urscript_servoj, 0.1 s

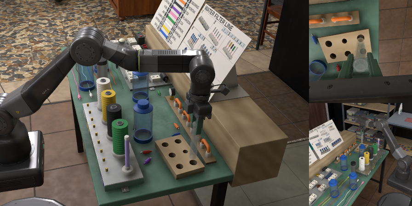R joints 15 57 32 0 91 -19, 718 -237 188, 1 0 -100, 7 -100 0, 27. Torso joints 395. Base. Camera 330 -1165 957, 21 80 -56, 97 -23 2
servoj([0.2539, 0.9866, 0.5603, 0.0043, 1.5867, -0.3259])
rq_move(193)
set_torso([0.395])
set_base([0.000, 0.000, 0.0000])

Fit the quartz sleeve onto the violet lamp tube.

servoj([0.2612, 0.9283, 0.5795, 0.0044, 1.6263, -0.3327])
rq_move(199)
